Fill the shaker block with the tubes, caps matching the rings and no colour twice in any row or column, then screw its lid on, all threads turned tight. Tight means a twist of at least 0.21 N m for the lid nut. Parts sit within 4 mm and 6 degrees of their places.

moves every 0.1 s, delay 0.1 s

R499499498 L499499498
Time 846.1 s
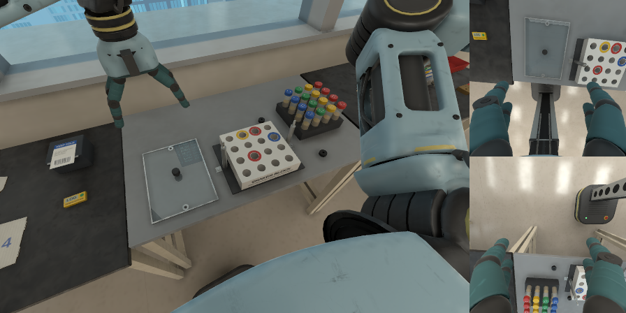C554 R631583302500600500410500456112t519434631i519566631m481566631r481434631e559532325 L460567328500600500590500544112t519566631i519434631m481434631r481566631e419526265

B500498500
B500491501
R500500499 B501482502
L503500500 B502472502
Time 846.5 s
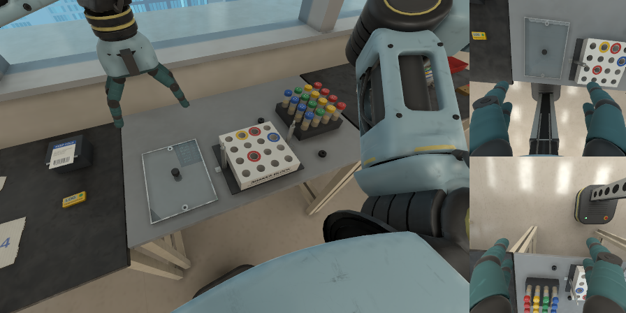C554 R632582302500600500410500456112t519434631i519566631m481566631r481434631e559532326 L460567329500600500590500544112t519566631i519434631m481434631r481566631e419526265

B502464502
B503456503
B503450504
B504445505
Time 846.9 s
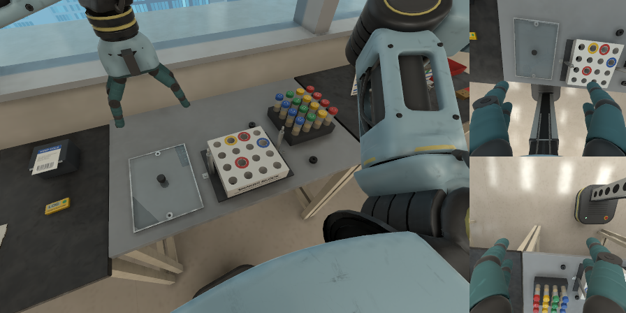C554 R631583303500600500410500456112t519434631i519566631m481566631r481434631e557532324 L460567329500600500590500544112t519566631i519434631m481434631r481566631e417526264

B503442505
B504439505
B503439505
B504440505
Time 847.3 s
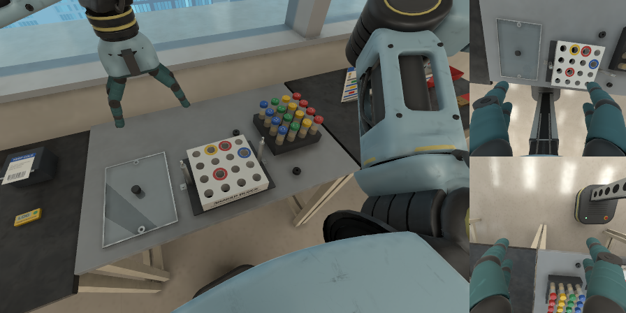C554 R631583302500600500410500456112t519434631i519566631m481566631r481434631e556532324 L460567329500600500590500544112t519566631i519434631m481434631r481566631e417526263

B503443505
B503446504
R498498498 B503452504
B503459503
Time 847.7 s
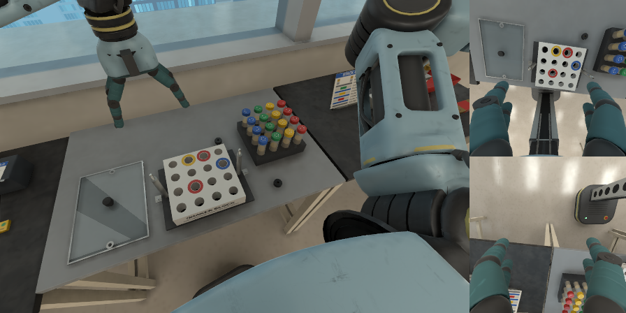C554 R631583302500600500410500456112t519434631i519566631m481566631r481434631e558532325 L460567328500600500590500544112t519566631i519434631m481434631r481566631e418526264

B502466503
B501474502
B501484501
hold
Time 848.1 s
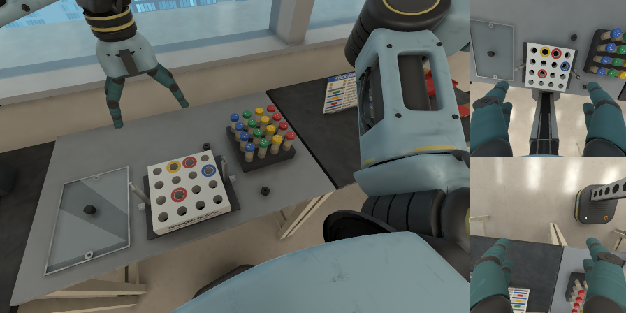C554 R631583302500600500410500456112t519434631i519566631m481566631r481434631e557532325 L459567328500600500590500544112t519566631i519434631m481434631r481566631e417526264

hold
hold
R494492499499501498500t500512500i500488500m500488500r500512500 L491507495500494500500t500488500i500512500m500512500r500488500 B500499500
R491484501497503497500 L484515493500488500500
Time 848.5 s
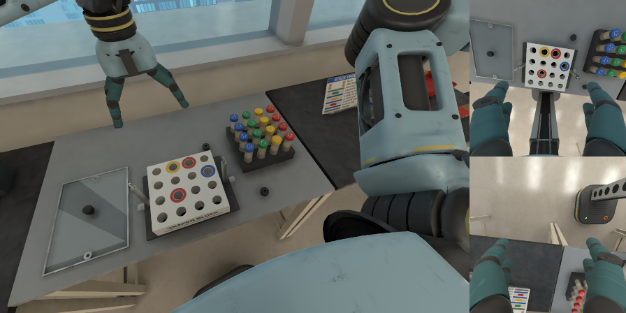C554 R631583302500600500410500456112t519434631i519566631m481566631r481435631e559532326 L460567328500600500590500544112t519566631i519434631m481434631r481566631e419526265

R482470502493505494500t500511500i500489500m500489500r500511500 L470526490500481500500t500489500i500511500m500511500r500489500
R471456502490507491500t500510499i500490499m500490499r500510499 L457534486500477500500t500489499i500510499m500510499r500490499
R461444502487509486500t500511500i500490500m500490500r500510500 L446540482500473499500t500489500i500511500m500511500r500489500
R456437502484511483500t500511500i500489500m500489500r500511500 L443542480500470500500t500489500i500511500m500511500r500489500
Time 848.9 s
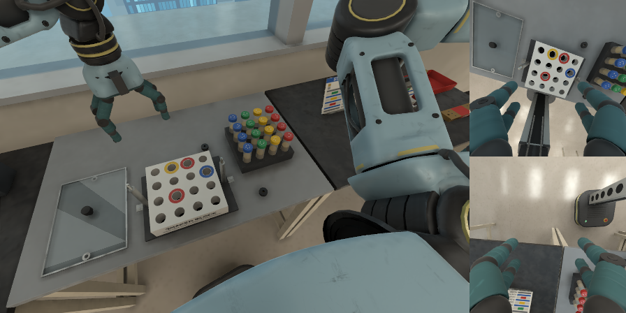C554 R624573303507599492408504461085t519450631i519551631m481551631r481449631e550533326 L449576325500600500578500562085t519550631i519449631m481449631r481551631e410528261

R456437504481513480500t500512500i500489500m500489500r500511500 L444544480500467500500t500488500i500512500m500512500r500488500
R458439505479515477500t500511500i500489500m500489500r500511500e454527494 L447543481500465500500t500488500i500511500m500511500r500489500
R461443506477516475500t500512500i500489500m500489500r500511500e460529493 L448543482500464500500t500488500i500511500m500511500r500489500
R462446506476517472500t500512500i500489500m500489500r500511500 L446543482500464500500t500495500i500510500m500510500r500490500
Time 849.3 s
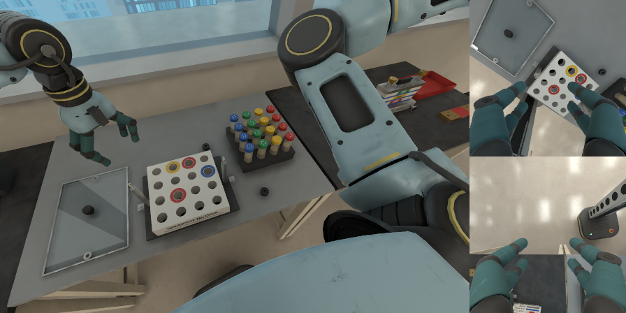C554 R612552305528591468406519473058t519464631i519539631m481539631r481461631e534541326 L431591320501600500549499587057t519535631i519462631m481462631r481539631e398534252

R465452506475518470500t500507500i500488500m500488500r500512500 L445543481500465500500t500496500i500505500m500505500r500495500e478515475
R468457506474518469500t500506500i500495500m500495500r500505500 L445544481499466500500t500499500i500501500m500501500r500499500
R471464506474519468500i500494500m500494500r500506500 L447544482499467501500t500492498i500509498m500509498r500491498
R475469506474520468500t500504499i500494499m500494499r500506499 L449546483500469501500t500499500i500501500m500501500r500499500
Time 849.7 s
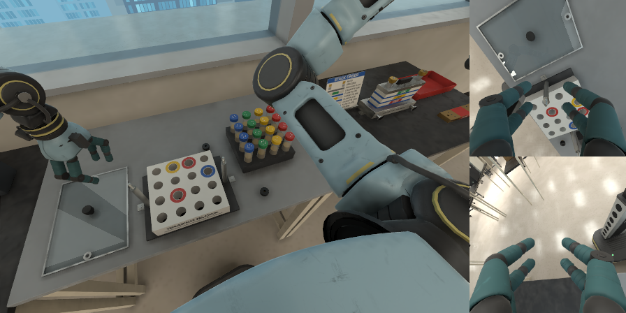C554 R600535306545565438412544482038t519474631i519528632m481528632r481472632e526553325 L413606314501600500511500599046t519530631i519468631m481468631r481532631e389539243

R477474506475521467500t500510497i500484496m500484496r500516496 L452549484500472501500t500494499i500510498m500510498r500490498
R479477506475522467500t500500499i500498500m500498500r500502500 L456553485500475501500t500503501i500499501m500499501r500501501
R480481505476523466500t500498500 L462556487500481501500i500498500m500498500
R481484505476524466500 L469556489500487501500r500504501
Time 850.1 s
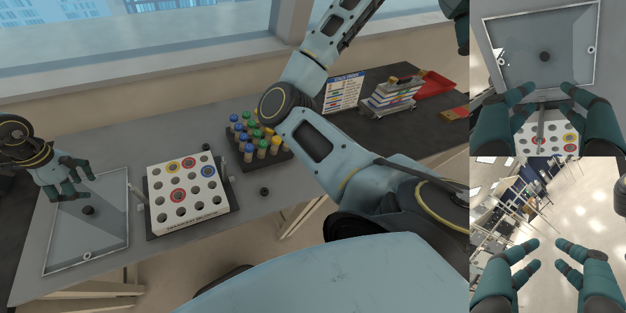C554 R592525308544526414430569484024t519479630i519520630m481520630r481480630e530568325 L397623310501600500478500598037t519527631i519474631m481474631r481527631e385546237

R482487505477524466500t500498501 L480550492500493500500
R482489505479525466500 L489539495i500499500m500499500
R482490504481526466500i500501500m500501500r500499500 L497524498
R481491504482526466500 L500511498501500501500
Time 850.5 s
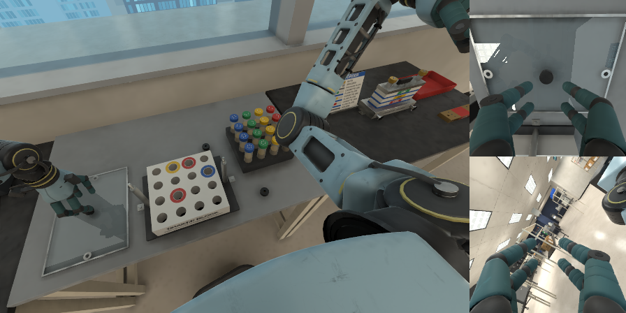C554 R585520310521488403456588480032t519476631i519524631m481524631r481476631e541583323 L390639307501600499470501595043t519529631i519470631m481470631r481529631e384554236

R479492504484527466500
R477492504485528466500e555517488
R475493504487528465500 L500499499
R473493504488528465500
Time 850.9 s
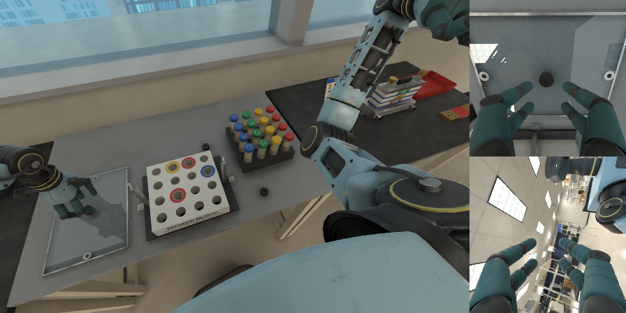C554 R577517312482469407485594471033t519476631i519524631m481524631r481476631e557590320 L389641307500600500470500595043t519529631i519470631m481470631r481530631e384555237

R471493505490529464500
R469493505491529464500
R466494505493529464500
R464495505494528464500
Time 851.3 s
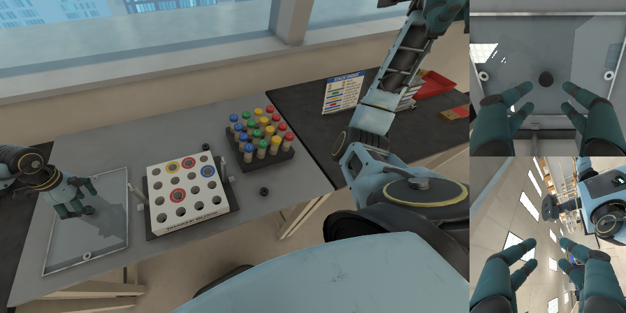C554 R566515315442473423512591459033t519476631i519525631m481525631r481475631e575591316 L389641307500600500470500595043t519529631i519470631m481470631r481530631e384555237

R461497506496528463500
R459499507497528463500
R457502509498527463500
R455504510499527463500
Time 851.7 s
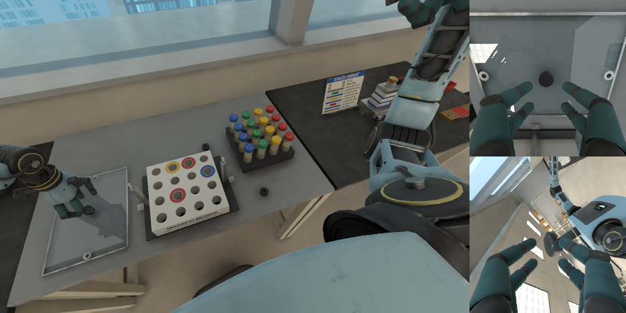C554 R552515318415501447534578447033t519476631i519525631m481525631r481475631e589583313 L389641307500600500470500595043t519529631i519470631m481470631r481530631e384555237

R454508512500526463500
R452513513500526463500
R452521516501525463500e522446490
R454529519501524464500e502458505
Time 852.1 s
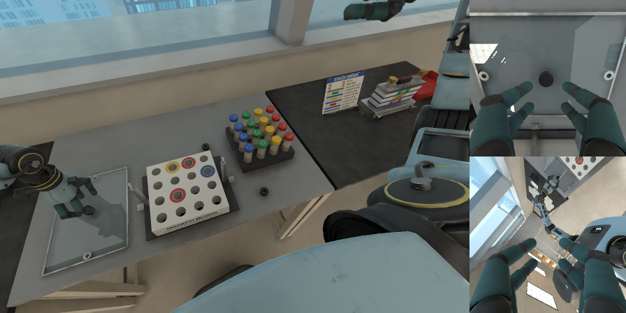C554 R536519324412538472547559434033t519476631i519525631m481525631r481475631e601568309 L389641307500600500470500595043t519529631i519470631m481470631r481530631e384555237

R456537522502522465500
R457543524502521467500
R460551525502519468500
R464557524502517470500e472496522
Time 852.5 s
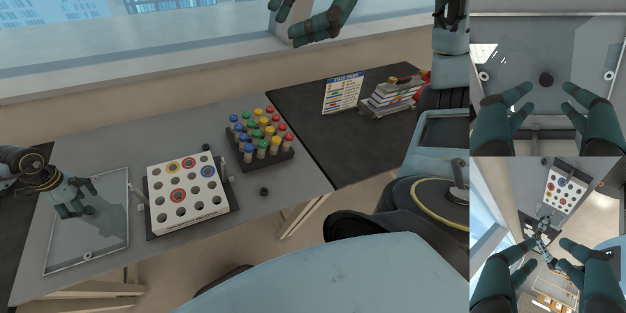C554 R522533332430571491549539422033t519476631i519525631m481525631r481475631e598557313 L389641308500600500470500595043t519529631i519470631m481470631r481530631e384555237

R469564524502515472500e478499516
R474568524502513475500e484500511
R480572525501511477500e486505509
R484574526500510479500
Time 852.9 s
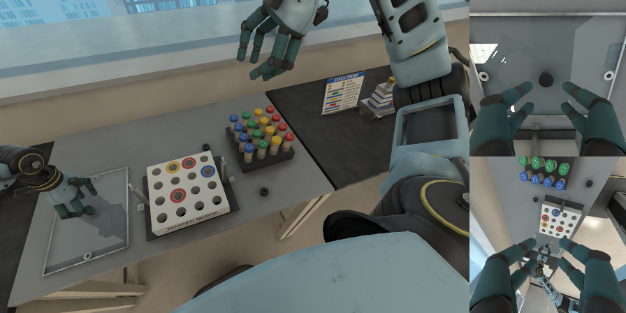C554 R513555342455589501545524414033t519476631i519525631m481525631r481475631e591557319 L389641307500600500470500595043t519529631i519470631m481470631r481530631e384555237

R488576525500509481500
R491577525500508482500
R495578524500507484500
R497578523499506485500
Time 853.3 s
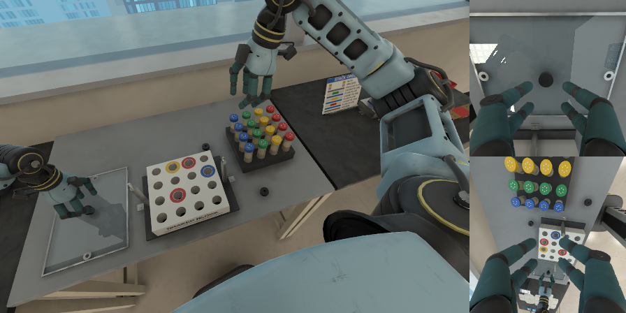C554 R509580351476597503540513409033t519476631i519525631m481525631r481475631e586560321 L389641307500600500470500595043t519529631i519470631m481470631r481530631e384555237

R499575522499506486500
R500570520499505488500
R501561517499504490500
R502551514499503492500
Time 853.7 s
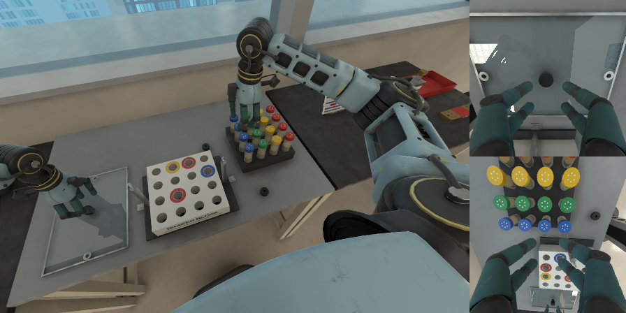C554 R510608359494600501534503406033t519476631i519525631m481525631r481475631e579569323 L389641307500600500470500595043t519529631i519470631m481470631r481530631e384555236

R502538510499502494500
R502528507500502495500
R501516503
hold
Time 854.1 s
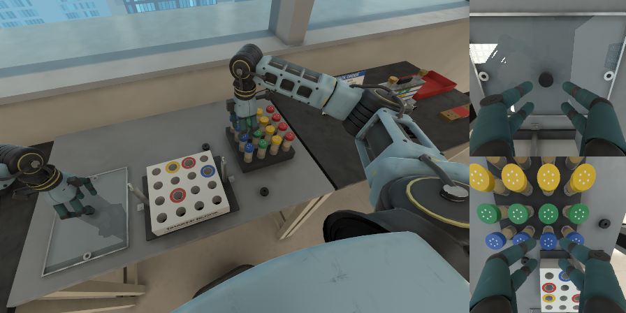C554 R511619362500600500532500405033t519476631i519525631m481525631r481475631e577572323 L389641307500600500470500595043t519529631i519470631m481470631r481530631e384555236

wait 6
R500499498
hold
hold
R501499499
hold
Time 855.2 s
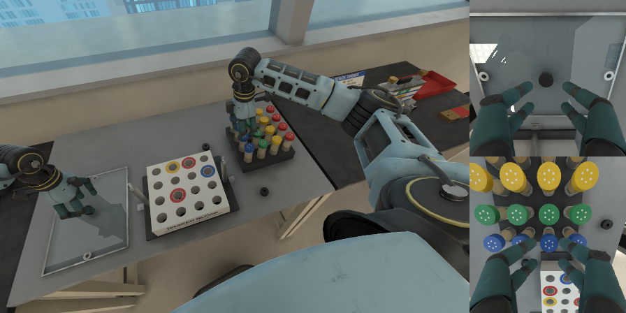C554 R510620362500600500532500405033t519476631i519525631m481525631r481475631e576572324 L389641307500600500470500595043t519529631i519470631m481470631r481530631e384555237

R501501499t500505500i500494500m500494500r500506500
R503509498
R505518497i500494500m500494500r500506500
R505522497t500505500i500494500m500494500r500506500
R503520498t500505500i500494500m500494500r500506500
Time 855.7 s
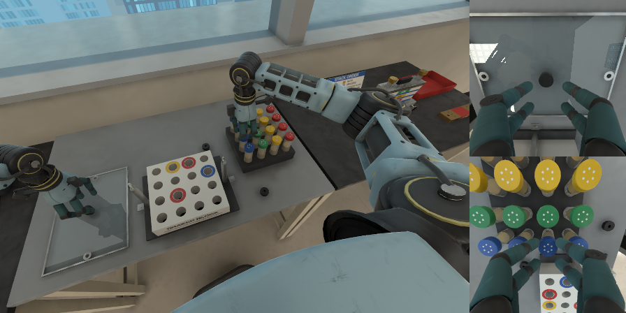C554 R511623362500600500532500405022t519481631i519519631m481519631r481481631e577573323 L389641307500600500470500595043t519529631i519470631m481470631r481530631e384555237

R502513499i500494500m500494500r500506500
Rt500505500i500494500m500494500r500506500 L500499498
Rt500501500i500499499m500499499r500501499
Rt500504499i500492497m500492497r500508497
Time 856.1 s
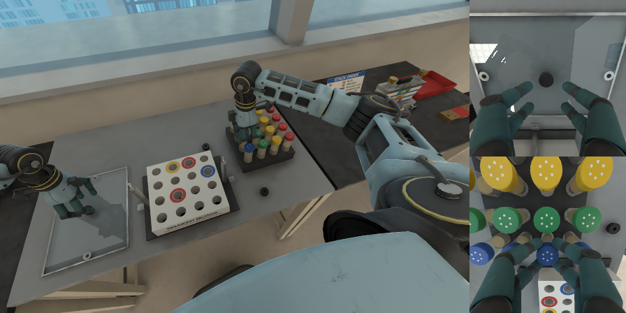C554 R512627362500600501532500405012t519485631i519514632m481514632r481486632e577575323 L389640307500600500470500595043t519529631i519470631m481470631r481530631e384555237

Rt500509496i500485493m500485493r500515493
R500500499t500512495i500480491m500480491r500520491
R500491499m500483492
R500479498t500511495i500481491m500482491r500519491
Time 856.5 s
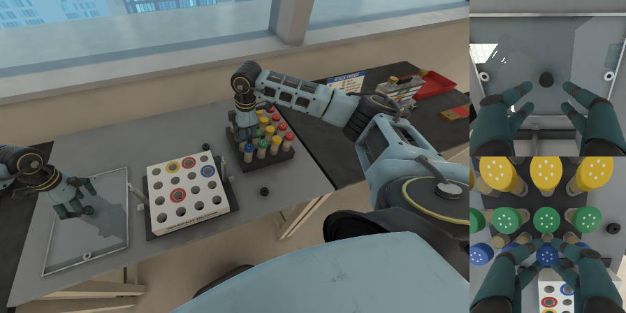C554 R512627362500600500532500405008t519487630i519512630m481511630r481488631e577575322 L389640307500600500470500595043t519529631i519470631m481470631r481530631e384555236

R498464498
R494455496m500483492 L501499499
R481461492
R466472487
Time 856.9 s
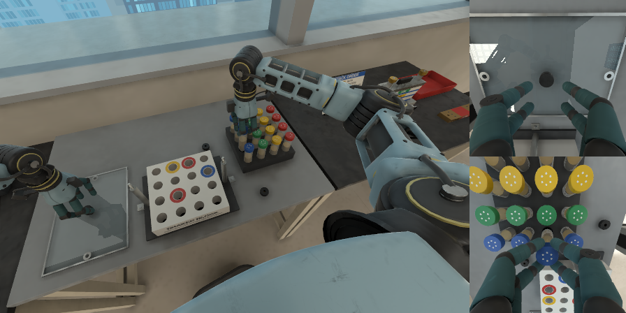C554 R510616361500600501532501405007t520488629i519511630m481510630r481488631e577572323 L389640307500600500470500595043t519529631i519470631m481470631r481530631e384555236

R452486482
R443494479
R439497477
R437498476
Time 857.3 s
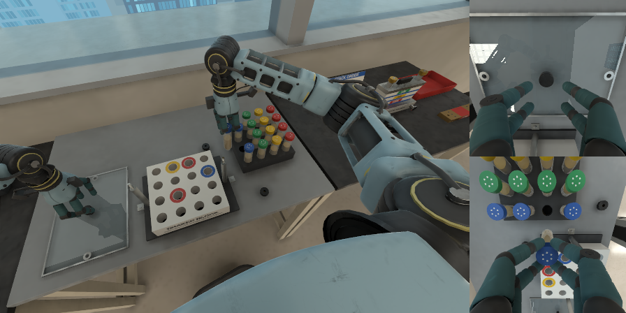C554 R492611355501600500532500405007t520489629i519511630m481510630r481488631e562571327 L389640307500600500470500595043t519529631i519470631m481470631r481530631e384555236

R437498475
R437499475
R438499475
R438499476
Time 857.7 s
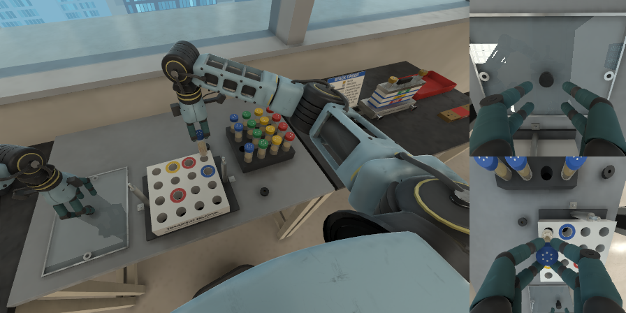C554 R473611349501600500532500405007t520489629i519511630m481510630r481488631e548571328 L390640307500600500470500595043t519529631i519470631m481470631r481530631e384555236

R438499476
R438499476
R439499477
R443498478
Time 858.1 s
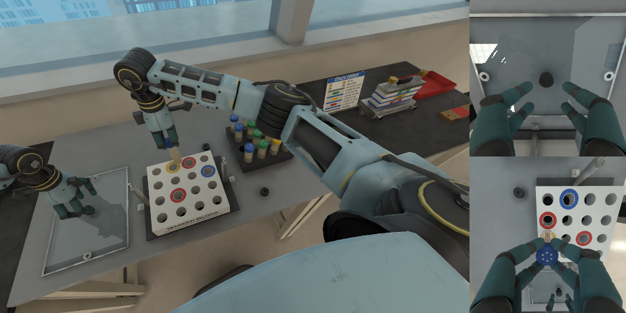C554 R452611341501600500532499405007t520489629i519511630m481510630r481488631e528568324 L390640307500600500470500595043t519529631i519470631m481470631r481530631e384555236

R453498482
R465499486
R481499492
hold
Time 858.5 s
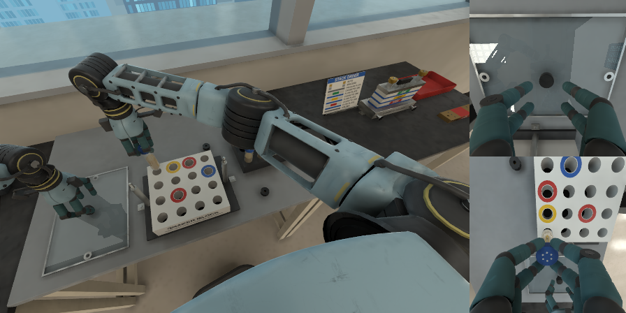C554 R436611336501600500532500405007t520489629i519511630m481510630r481488631e509563313 L390640307500600500470500595043t519529631i519470631m481470631r481530631e385555237

R500499499
hold
hold
hold
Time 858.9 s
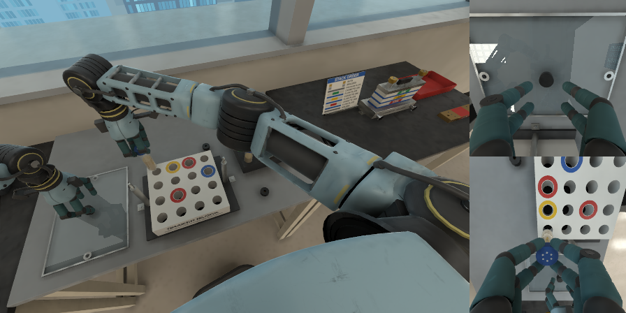C554 R435611335501600500532500405007t520489629i519511630m481510630r481488631e508563312 L390640307500600500470500595043t519529631i519470631m481470631r481530631e384555236

hold
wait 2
R503499500
hold
hold
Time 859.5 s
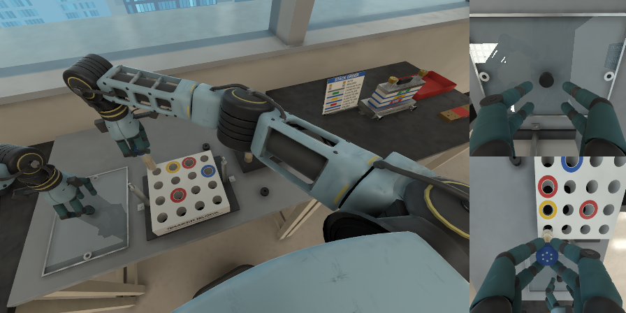C554 R435611336501600500532500405007t520489629i519511630m481510630r481488631e508563312 L390640307500600500470500595043t519529631i519470631m481470631r481530631e384555236

hold
R504509500
R506519501
R507532501
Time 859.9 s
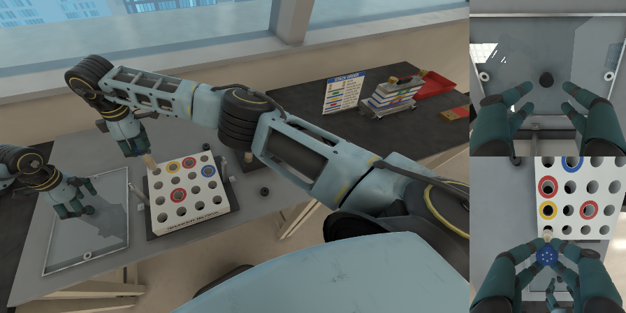C554 R436613336500600501532500405007t520489629i519511630m481510630r481488631e509564313 L390640307500600500470500595043t519529631i519470631m481470631r481530631e384555237

R505538500
R503536500
R502528500
R502516499
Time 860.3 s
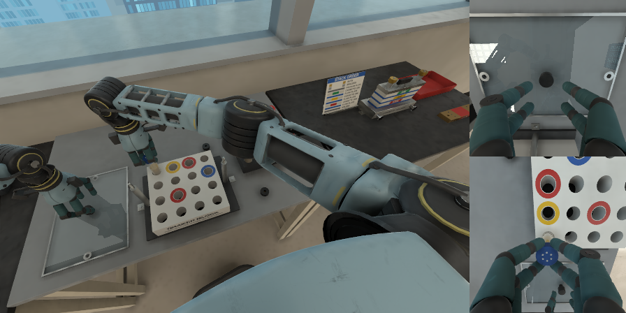C554 R437624336501600500532500405007t520489629i519511630m481510630r481488631e510569313 L390640307500600500470500595043t519529631i519470631m481470631r481530631e384555236

R502507499
hold
hold
hold
R502498500i500483492
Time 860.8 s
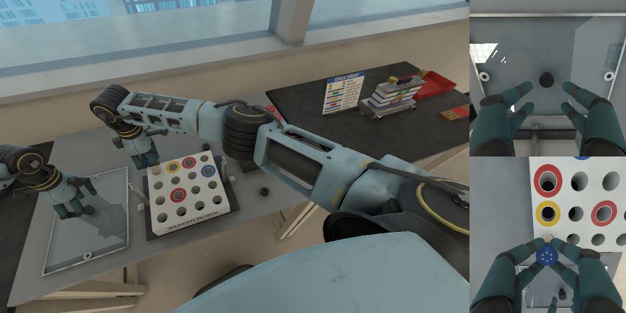C554 R437627336501600500532500405006t520489629i519511630m481510630r481488631e510570312 L390640307500600500470500595043t519529631i519470631m481470631r481530631e384555237

R502495500t499504498i500489495m500490495r500512495
R503486500t499495501i500503499m500504499r500498499
R505477500t499488502i500512501m500513501r500489501
R514472503t499488501i500513501m500514501r500488500
R526473508t499489501i500513501m500513502r500487501
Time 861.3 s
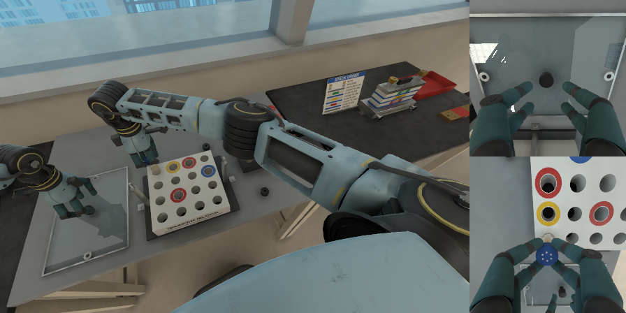C554 R437624336501600500532500405014t519484630i519514630m481514630r481485630e510569313 L390640307500600500470500595043t519529631i519470631m481470631r481530631e384555236

R543482514t500496500i500506500m500506500r500494500
R556492519i500502500m500502500r500498500
R564499521t500501500r500501500
R567502522i500499500
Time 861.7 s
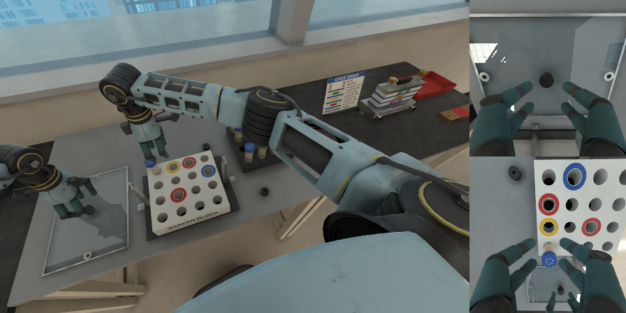C554 R448617340500600501532501405035t518474631i519525631m481525631r481475631e522569321 L390640307500600500470500595043t519529631i519470631m481470631r481530631e384555237

R567503522e560511515
R568503522
R568503523
R568503523
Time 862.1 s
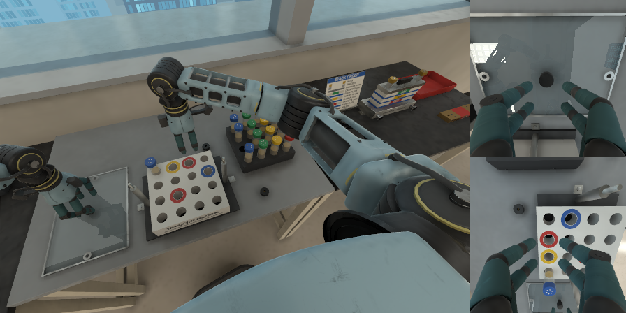C554 R469618347500600501532501405033t518475631i519525631m481525631r481476631e543573327 L390640307500600500470500595043t519529631i519470631m481470631r481530631e384555236

R568503523
R567503523
R567503523
R566503522
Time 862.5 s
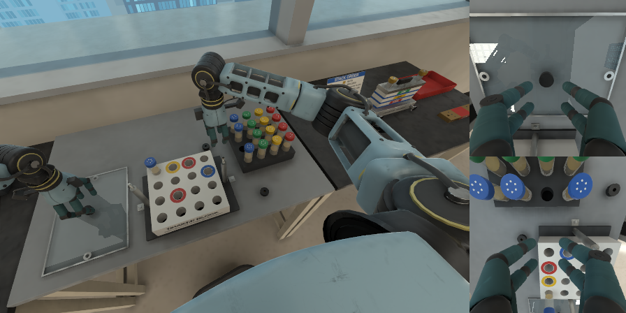C554 R494619356500600501532501405033t518475631i519524631m481525631r481476631e567573326 L389640307500600500470500595043t519529631i519470631m481470631r481530631e384555236

R565502522
R562502520
R552501517
R539501513
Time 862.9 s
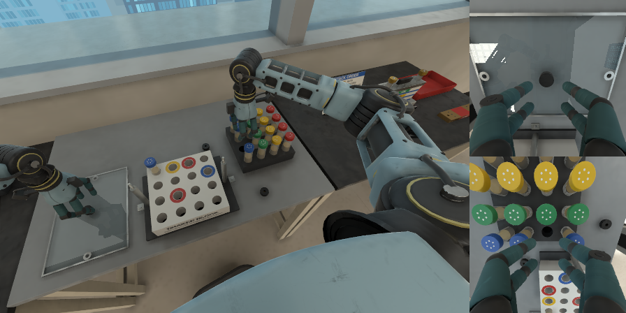C554 R513620362500600500532500405033t518475631i519524631m481525631r481476631e579571323 L389640307500600500470500595043t519529631i519470631m481470631r481530631e384555236

R523501507
hold
hold
hold
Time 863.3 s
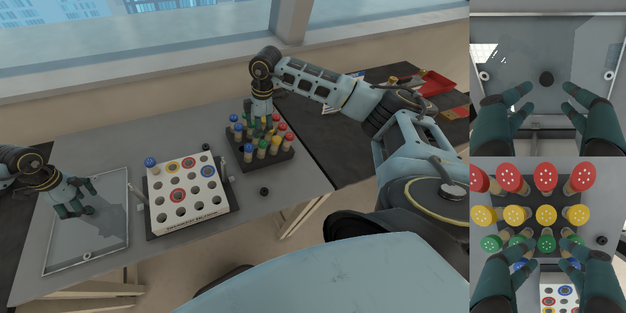C554 R523620366500600500532500405033t518475631i519524631m481525631r481476631e585570320 L389640307500600500470500595043t519529631i519470631m481470631r481530631e384555236

hold
hold
hold
R499499499
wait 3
